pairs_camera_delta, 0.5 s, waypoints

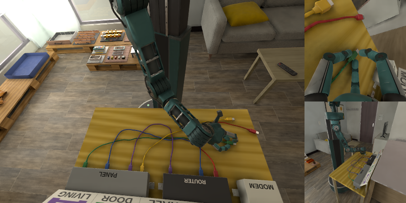R 355 185 639, 83 43 36, 9 52 -85, 23, tips 0 -19 153, 18 10 153, -18 10 153. Base. Camera 684, -10 -57 -82

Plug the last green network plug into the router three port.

position x=+0 y=+2 z=+2 grip=-11 thumb thumb_x=+0 thumb_y=+4 thumb_z=+0 index index_x=-8 index_y=-5 index_z=+0 middle middle_x=+3 middle_y=-1 middle_z=+0 | base forward=+0 left=+0 turn_left=+0.0
